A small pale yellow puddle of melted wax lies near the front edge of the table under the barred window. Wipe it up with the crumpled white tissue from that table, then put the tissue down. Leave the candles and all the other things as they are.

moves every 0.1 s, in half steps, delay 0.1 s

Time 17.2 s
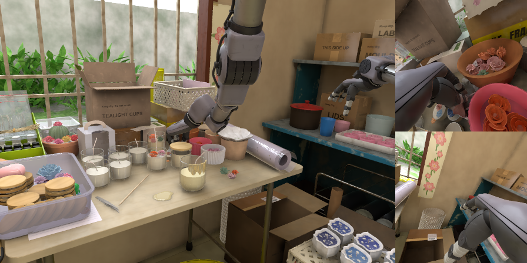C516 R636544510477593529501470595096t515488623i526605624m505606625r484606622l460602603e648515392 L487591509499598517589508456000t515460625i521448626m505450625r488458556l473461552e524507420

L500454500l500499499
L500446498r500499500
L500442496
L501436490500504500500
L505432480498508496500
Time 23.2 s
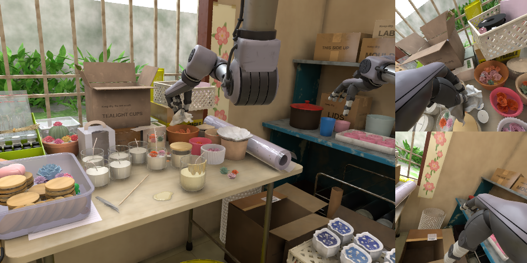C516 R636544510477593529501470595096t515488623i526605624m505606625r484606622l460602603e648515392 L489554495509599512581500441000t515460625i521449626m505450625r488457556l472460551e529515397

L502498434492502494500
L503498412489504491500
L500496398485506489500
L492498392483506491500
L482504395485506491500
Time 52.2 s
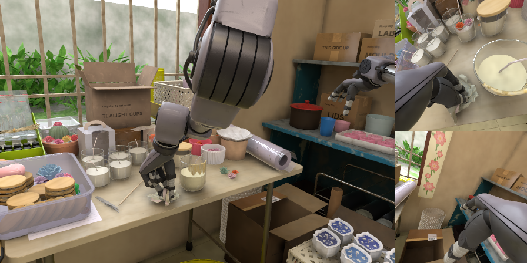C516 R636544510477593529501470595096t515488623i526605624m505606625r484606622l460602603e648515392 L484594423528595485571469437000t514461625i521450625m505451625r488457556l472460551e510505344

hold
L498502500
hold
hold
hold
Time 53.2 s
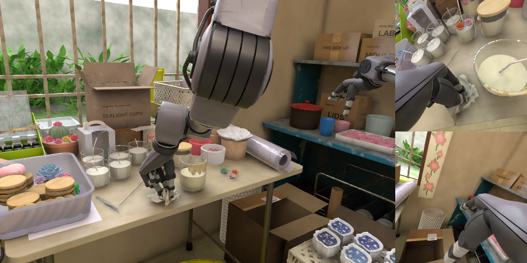C516 R636544510477593529501470595096t515488623i526605624m505606625r484606622l460602603e648515392 L484594423528595485571469437000t514461625i521450625m505451625r488457556l472460551e510505344

hold
hold
hold
hold
hold
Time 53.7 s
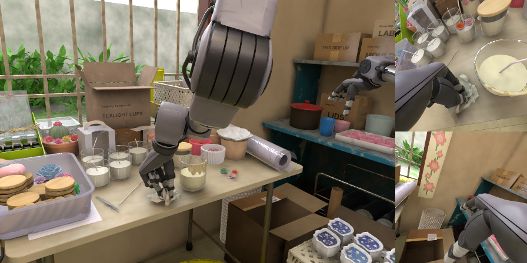C516 R636544510477593529501470595096t515488623i526605624m505606625r484606622l460602603e648515392 L484594423528595485571469437000t514461625i521450625m505451625r488457556l472460551e510505344

hold
hold
hold
hold
hold
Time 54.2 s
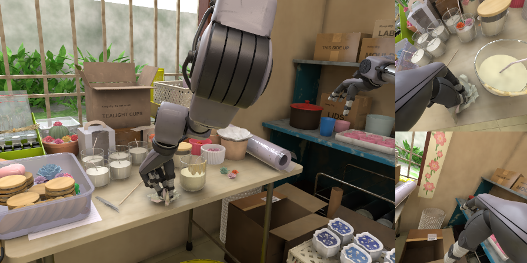C516 R636544510477593529501470595096t515488623i526605624m505606625r484606622l460602603e648515392 L484594423528595485571469437000t514461625i521450625m505451625r488457556l472460551e510505344

hold
hold
L498502498
hold
hold
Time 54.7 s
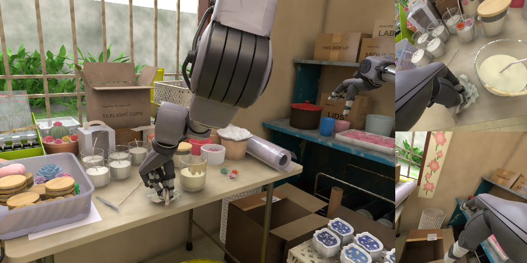C516 R636544510477593529501470595096t515488623i526605624m505606625r484606622l460602603e648515392 L484594423528595485571469437000t514461625i521450625m505451625r488457556l472460551e510505344

hold
hold
hold
hold
hold
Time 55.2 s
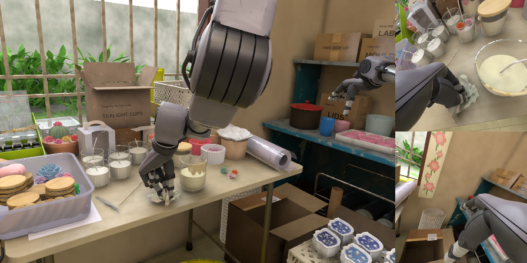C516 R636544510477593529501470595096t515488623i526605624m505606625r484606622l460602603e648515392 L484594423528595485571469437000t514461625i521450625m505451625r488457556l472460551e510505344

hold
hold
hold
L498502498
hold
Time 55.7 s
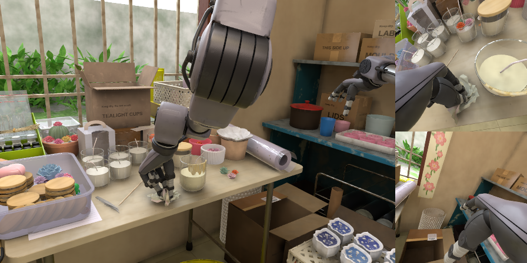C516 R636544510477593529501470595096t515488623i526605624m505606625r484606622l460602603e648515392 L484594423528595485571469437000t514461625i521450625m505451625r488457556l472460551e510505344

hold
hold
hold
hold
hold
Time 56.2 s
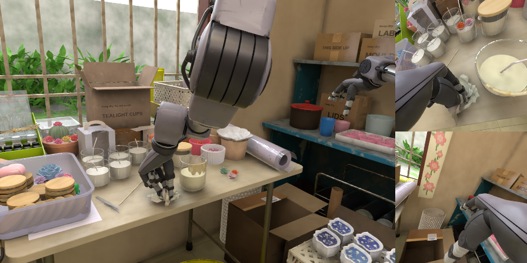C516 R636544510477593529501470595096t515488623i526605624m505606625r484606622l460602603e648515392 L483594423528595485571469437000t514461625i521450625m505451625r488457556l472460551e510505344

hold
hold
L498504498
hold
hold
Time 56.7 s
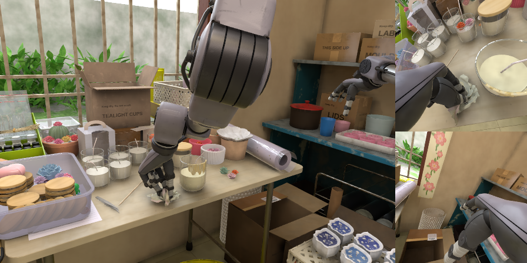C516 R636544510477593529501470595096t515488623i526605624m505606625r484606622l460602603e648515392 L483594423528595485571469437000t514462625i521450625m505451625r488457556l472460551e510505344

hold
hold
hold
hold
hold
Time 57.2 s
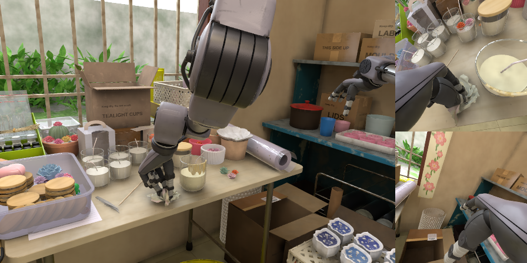C516 R636544510477593529501470595096t515488623i526605624m505606625r484606622l460602603e648515392 L483594423528595485571469437000t514462625i521450625m505451625r488457556l472460551e510505344

hold
hold
L496504498
hold
hold
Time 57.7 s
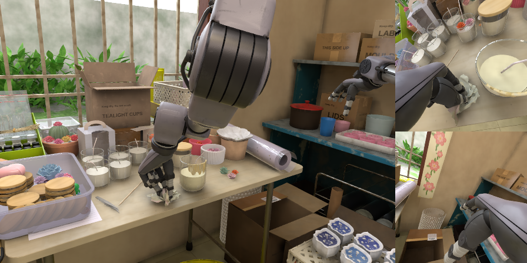C516 R636544510477593529501470595096t515488623i526605624m505606625r484606622l460602603e648515392 L483594423528595485571469437000t514462625i521450625m505451625r488457556l472460551e510505344

hold
hold
hold
hold
hold
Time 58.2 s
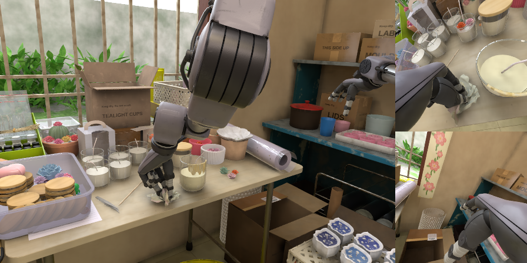C516 R636544510477593529501470595096t515488623i526605624m505606625r484606622l460602603e648515392 L483594423528595485571469437000t514462625i521450625m505451625r488457556l472460551e509505344

hold
hold
hold
hold
hold
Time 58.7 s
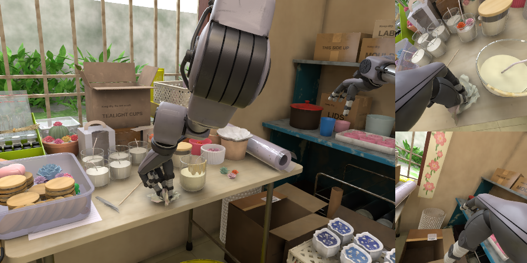C516 R636544510477593529501470595096t515488623i526605624m505606625r484606622l460602603e648515392 L483594423528595485571469437000t514462625i521450625m505451625r488457556l472460551e509505344

hold
hold
hold
hold
hold
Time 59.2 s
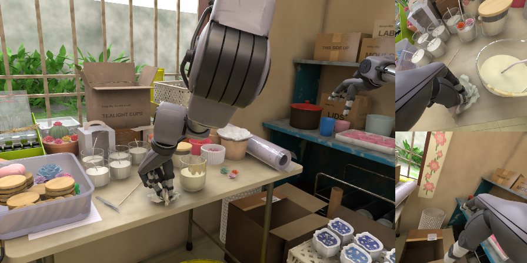C516 R636544510477593529501470595096t515488623i526605624m505606625r484606622l460602603e648515392 L483594423528595485571469437000t514462625i521450625m505451625r488457556l472460551e509505344

hold
hold
L496504498
hold
hold
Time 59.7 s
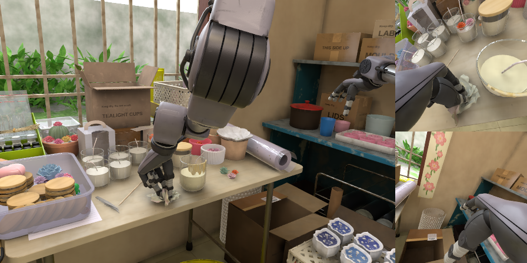C516 R636544510477593529501470595096t515488623i526605624m505606625r484606622l460602603e648515392 L483594423528595485571469437000t514462625i521450625m505451625r488457556l472460551e509505344

hold
hold
hold
hold
hold
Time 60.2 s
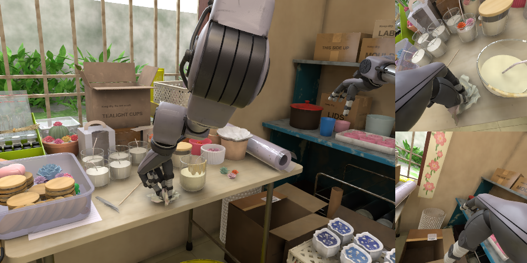C516 R636544510477593529501470595096t515488623i526605624m505606625r484606622l460602603e648515392 L483594423528595485571469437000t514462625i521450625m505451625r488457556l472460551e509505344

hold
hold
hold
hold
hold
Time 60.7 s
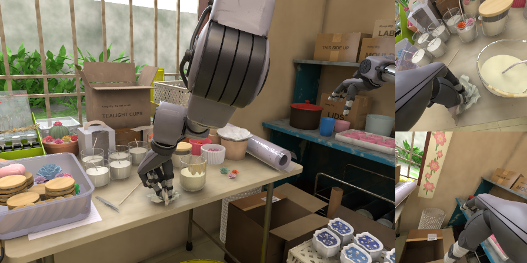C516 R636544510477593529501470595096t515488623i526605624m505606625r484606622l460602603e648515392 L483594423528595485571469437000t514462625i521450625m505451625r488457556l472460551e509505344

hold
hold
hold
hold
L496504498
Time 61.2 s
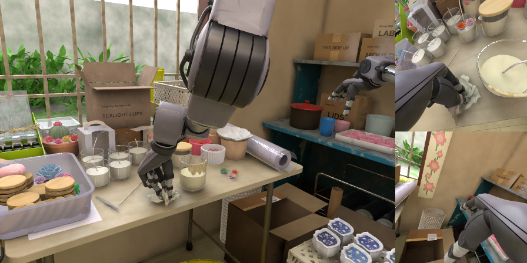C516 R636544510477593529501470595096t515488623i526605624m505606625r484606622l460602603e648515392 L483594423528595485571469437000t514462625i521450625m505451625r488457556l472460551e509505344

hold
hold
hold
hold
hold
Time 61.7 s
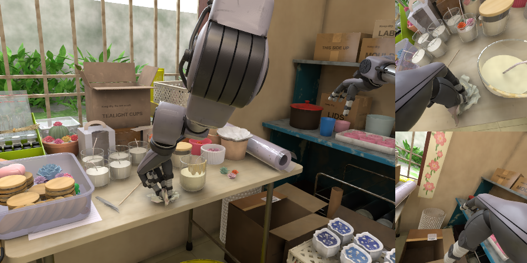C516 R636544510477593529501470595096t515488623i526605624m505606625r484606622l460602603e648515392 L482594423528595485571469437000t514462625i521450625m505451625r488457556l472460551e509505344

hold
hold
hold
hold
hold
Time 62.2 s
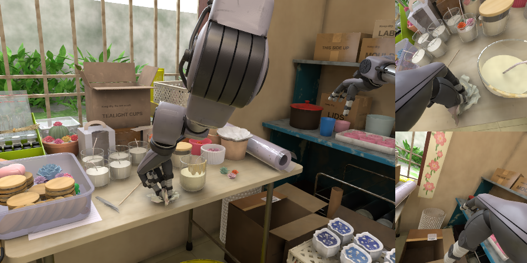C516 R636544510477593529501470595096t515488623i526605624m505606625r484606622l460602603e648515392 L482594423528595485571469437000t514462625i521450625m505451625r488457556l472460551e509505344

hold
hold
hold
hold
hold
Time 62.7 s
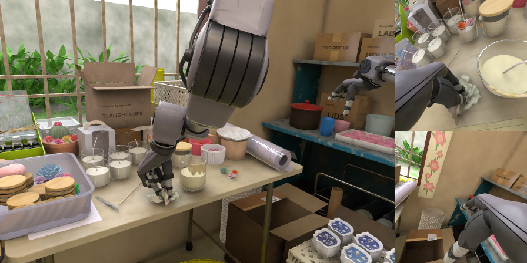C516 R636544510477593529501470595096t515488623i526605624m505606625r484606622l460602603e648515392 L482594423528595485571469437000t514462625i521450625m505451625r488457556l472460551e509505344

hold
hold
hold
hold
hold
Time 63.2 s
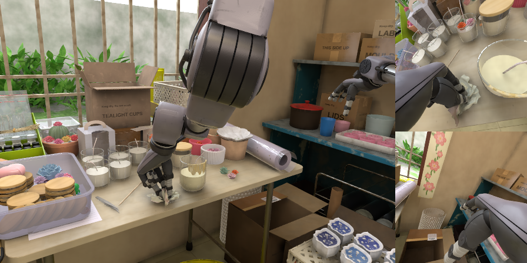C516 R636544510477593529501470595096t515488623i526605624m505606625r484606622l460602603e648515392 L482594423528595485571469437000t514462625i521450625m505451625r488457556l472460551e509505344

hold
hold
hold
hold
hold
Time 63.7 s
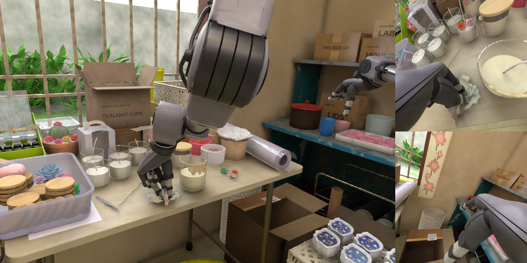C516 R636544510477593529501470595096t515488623i526605624m505606625r484606622l460602603e648515392 L482594423528595485571469437000t514462625i521450625m505451625r488457556l472460551e509505344

L496504496
hold
hold
L498502498
hold
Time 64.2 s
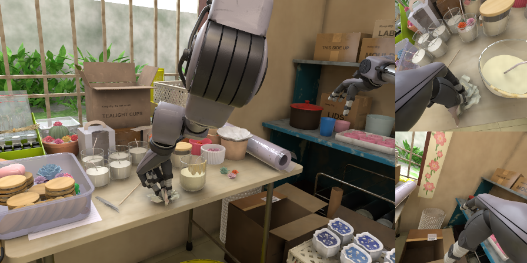C516 R636544510477593529501470595096t515488623i526605624m505606625r484606622l460602603e648515392 L482594423528595485571469437000t514462625i521450625m505451625r488457556l472460551e509505344

L498500498
hold
hold
hold
hold
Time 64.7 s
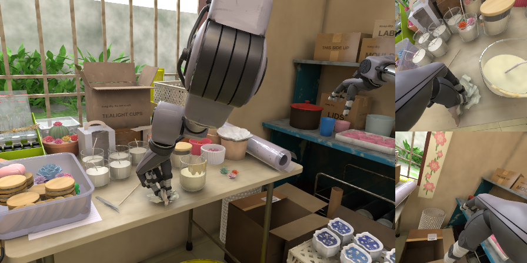C516 R636544510477593529501470595096t515488623i526605624m505606625r484606622l460602603e648515392 L482594422528595485571469437000t514461625i521450625m505451625r488457556l472460551e508505344

L498500500
hold
hold
hold
L500500498
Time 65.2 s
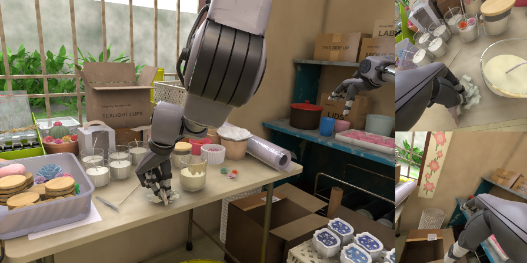C516 R636544510477593529501470595096t515488623i526605624m505606625r484606622l460602603e648515392 L482594422528595485571469437000t514461625i521450625m505451625r488457556l472460551e508505344

hold
L498500500
hold
hold
hold
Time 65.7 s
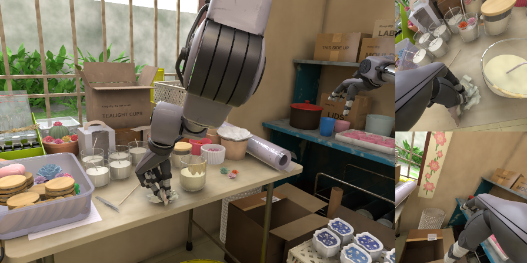C516 R636544510477593529501470595096t515488623i526605624m505606625r484606622l460602603e648515392 L481594422528595485571469437000t514461625i521450625m505451625r488457556l472460551e508505344

L500500498
hold
L498500500
hold
hold
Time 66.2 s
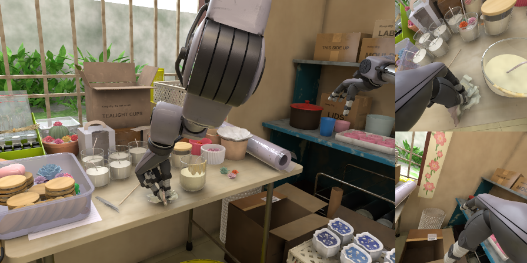C516 R636544510477593529501470595096t515488623i526605624m505606625r484606622l460602603e648515392 L481594422528595485571469437000t514461625i521450625m505451625r488457556l472460551e508504343

hold
hold
L498500500
hold
hold
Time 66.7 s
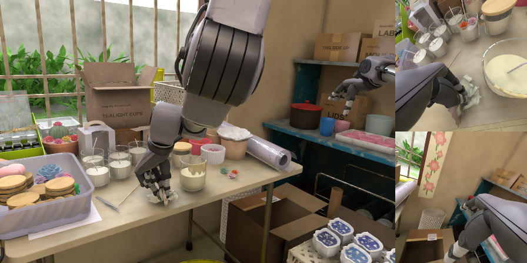C516 R636544510477593529501470595096t515488623i526605624m505606625r484606622l460602603e648515392 L481594422528595485571469437000t514461625i521450625m505451625r488457556l472460551e507504344

hold
L498500498
hold
hold
hold
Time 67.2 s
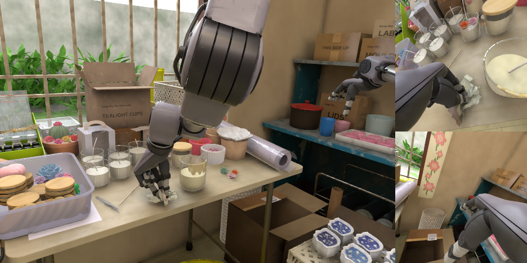C516 R636544510477593529501470595096t515488623i526605624m505606625r484606622l460602603e648515392 L481594422528595485571469437000t514461625i521450625m505451625r488457556l472460551e507504343

hold
hold
L498500500
hold
hold
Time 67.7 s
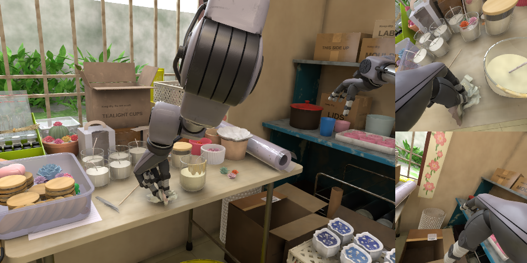C516 R636544510477593529501470595096t515488623i526605624m505606625r484606622l460602603e648515392 L480594422528595485571469437000t514461625i521450625m505451625r488457556l472460551e507504343

hold
hold
L498500500
hold
hold
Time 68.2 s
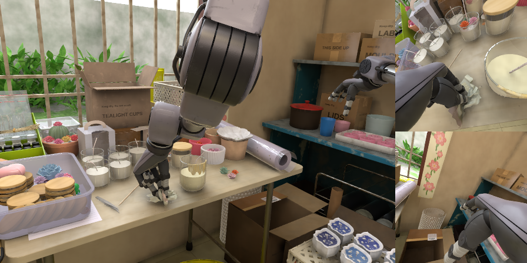C516 R636544510477593529501470595096t515488623i526605624m505606625r484606622l460602603e648515392 L480594422528595485571469437000t514461625i521450625m505451625r488457556l472460551e507504343

hold
hold
L498500498
hold
hold
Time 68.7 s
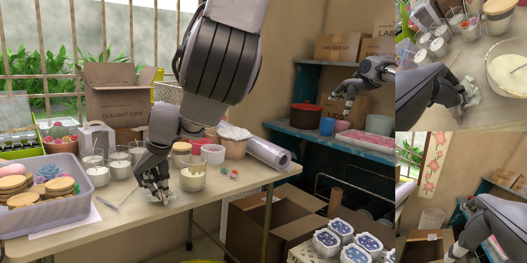C516 R636544510477593529501470595096t515488623i526605624m505606625r484606622l460602603e648515392 L480594422528595485571469437000t514461625i521450625m505451625r488457556l472460551e507504343

hold
hold
hold
hold
hold
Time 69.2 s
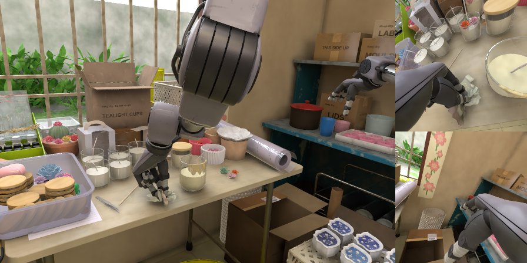C516 R636544510477593529501470595096t515488623i526605624m505606625r484606622l460602603e648515392 L480594422528595485571469437000t514461625i521450625m505451625r488457556l472460551e506504343

hold
hold
hold
L498500500
hold
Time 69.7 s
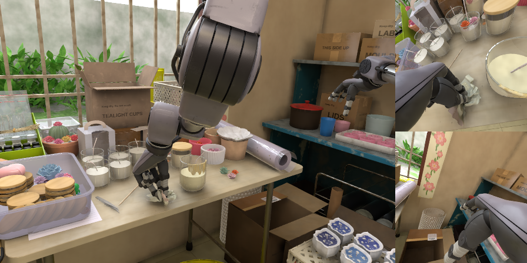C516 R636544510477593529501470595096t515488623i526605624m505606625r484606622l460602603e648515392 L480594422528595485571469437000t514461625i521450625m505451625r488457556l472460551e506504343

hold
hold
hold
L498500500
hold
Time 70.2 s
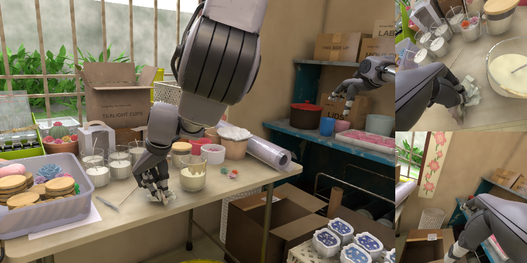C516 R636544510477593529501470595096t515488623i526605624m505606625r484606622l460602603e648515392 L480594422528595485571469437000t514461625i521450625m505451625r488457556l472460551e506504343

hold
hold
hold
hold
L498500498
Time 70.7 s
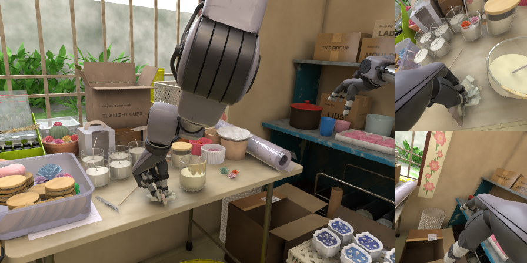C516 R636544510477593529501470595096t515488623i526605624m505606625r484606622l460602603e648515392 L479594422528595485571469437000t514461625i521450625m505451625r488457556l472460551e506504343

hold
hold
hold
hold
hold
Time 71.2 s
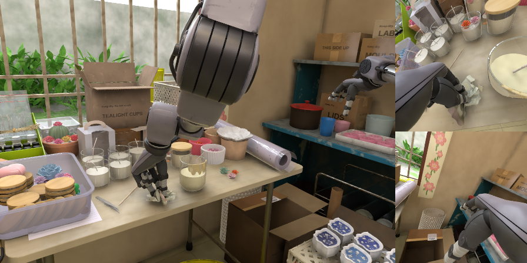C516 R636544510477593529501470595096t515488623i526605624m505606625r484606622l460602603e648515392 L479594422528595485571469437000t514461625i521450625m505451625r488457556l472460551e506504343

L498500500
hold
hold
hold
hold
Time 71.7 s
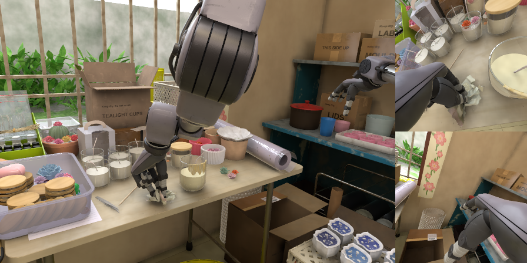C516 R636544510477593529501470595096t515488623i526605624m505606625r484606622l460602603e648515392 L479594422528595485571469437000t514461625i521450625m505451625r488457556l472460551e505504343

L498500500
hold
hold
hold
hold
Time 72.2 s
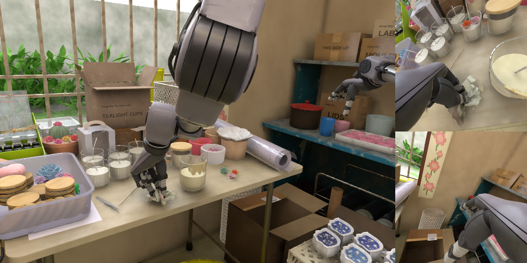C516 R636544510477593529501470595096t515488623i526605624m505606625r484606622l460602603e648515392 L479594422528595485571469437000t514461625i521450625m505451625r488457556l472460551e505504343

hold
L498500500
hold
hold
hold
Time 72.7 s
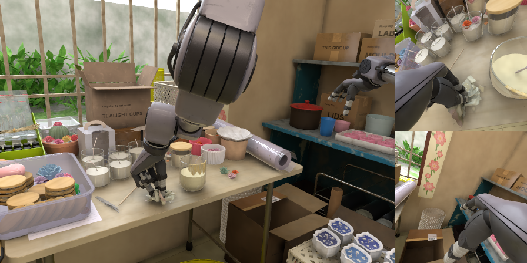C516 R636544510477593529501470595096t515488623i526605624m505606625r484606622l460602603e648515392 L478594422528595485571469437000t514461625i521450625m505451625r488457556l472460551e505504343

hold
L498500498
hold
hold
hold
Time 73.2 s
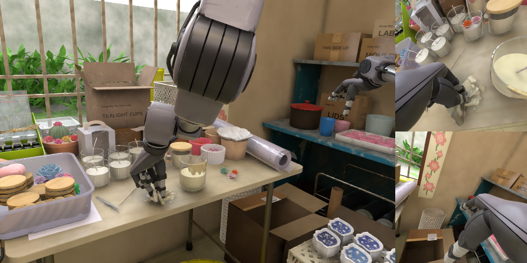C516 R636544510477593529501470595096t515488623i526605624m505606625r484606622l460602603e648515392 L478594421528595485571469437000t514461625i521450625m505451625r488457556l472460551e505504343

hold
hold
L498500500
hold
hold
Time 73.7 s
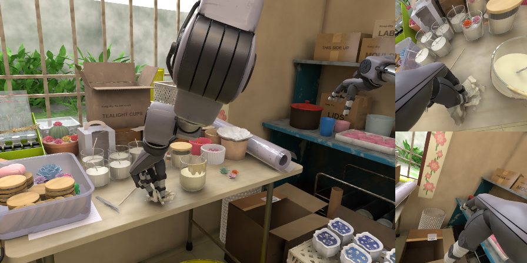C516 R636544510477593529501470595096t515488623i526605624m505606625r484606622l460602603e648515392 L478594421528595485571469437000t514461625i521450625m505451625r488457556l472460551e505503343

hold
hold
hold
L498500500
hold
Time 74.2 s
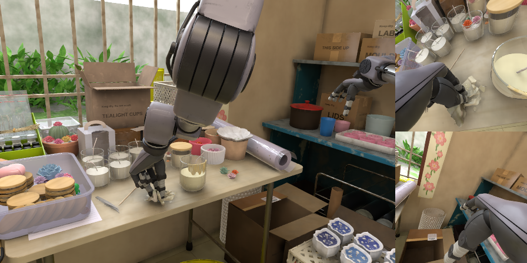C516 R636544510477593529501470595096t515488623i526605624m505606625r484606622l460602603e648515392 L478594421528595485571469437000t514461625i521450625m505451625r488457556l472460551e504503343

hold
hold
hold
hold
L498500498
